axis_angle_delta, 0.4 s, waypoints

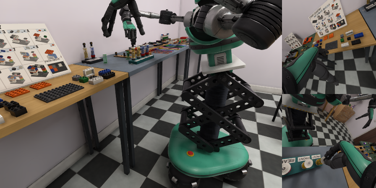R 516 -50 937, -1 0 -100, -63 78 0, 5, tips 15 35 125, 24 54 127, 6 54 126, -10 40 66, -22 39 59. L 361 432 1021, -1 -1 -100, -98 -19 1, 96, tips 15 12 123, 21 -106 124, 4 -106 125, -13 -107 122, -28 -104 102. Base. Camera 139 951 1042, 29 -87 -41, -95 -30 -3

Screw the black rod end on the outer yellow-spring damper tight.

right position: 0.1 0.0 -0.1; rotation: -0.01 -0.02 -1.00 18.5; gripper: 0.0; thumb: 0.2 1.6 -0.6; index: -0.2 -0.8 -0.4; middle: -0.1 -0.7 -0.5; ring: 0.0 0.0 -0.4; little: 0.1 0.0 -0.3
left position: 0.0 0.0 0.0
base: 0.0 0.0 0.0
